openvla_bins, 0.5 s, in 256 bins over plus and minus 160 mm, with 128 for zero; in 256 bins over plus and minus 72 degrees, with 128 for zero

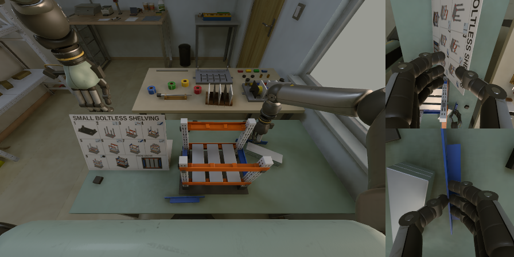R 358 64 767, -2 70 71, 11 -71 70, 0, tips 0 -10 145, 23 6 147, 0 6 147, -23 6 147. L -299 -83 447, 1 61 79, 2 -79 61, 16, tips 0 18 145, 23 -16 146, 0 -16 147, -23 -16 146. Base. Head 0 52. Camera 1419, 0 -62 -79

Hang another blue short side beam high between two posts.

128 121 119 128 128 128 1 128 140 117 128 119 123 128 121 123 128 119 123 128 128 128 128 128 128 32 128 128 128 128 128 128 128 128 128 128 128 128 128 128 128 128 128
